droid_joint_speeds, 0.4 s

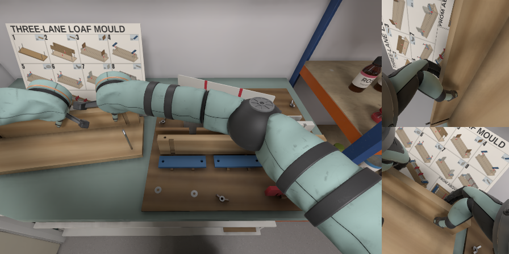R joints 98 0 -71 57 66 -72 103, 556 240 74, 3 30 -95, 99 14 7, 38, tips 13 15 104, 17 64 105, 3 67 105. L joints 89 83 -92 114 69 -93 90, 536 408 71, -4 55 -84, -99 -15 -5, 37, tips 13 -14 104, 18 -63 105, 3 -64 106. Torso joints 209. Base. Head 0 40. Camera 165 3 466, 65 0 -76, 0 -100 0

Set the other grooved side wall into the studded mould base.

[0.07, 0.04, 0.07, 0.05, 0.09, -0.11, 0.00, 0.55, 0.000, 0.000, 0.000, 0.000, 0.000, 0.000, 0.000, -0.007, -0.001, 0.08, 0.06, 0.05, 0.04, 0.13, -0.07, -0.07, 0.58, 0.000, -0.004, 0.000, -0.002, 0.003, 0.000, 0.003, 0.007, -0.001, 0.000, 0.000, 0.000, 0.000, 0.00, 0.00]
